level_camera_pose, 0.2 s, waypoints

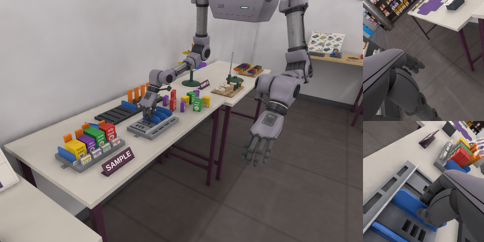R -143 600 1151, 5 99 11, -50 12 -86, 0, tips 15 40 123, 21 54 125, 5 53 125, -12 42 56, -28 40 51. L 259 440 627, 0 100 0, 66 0 75, 96, tips 15 12 123, 26 -105 124, 5 -106 125, -16 -106 122, -40 -102 103. Base. Camera 660, 2 47 88, 100 -4 0
R464650538505599511450512414000t500500500i500500500m500500500r500500500l500500500 L565610407500600500566500575096t500500500i500500500m500500500r500500500l500500500 B500500500

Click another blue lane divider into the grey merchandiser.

R464650538506599509450511414000t504524489i499487494m500488493r500499501l500500501
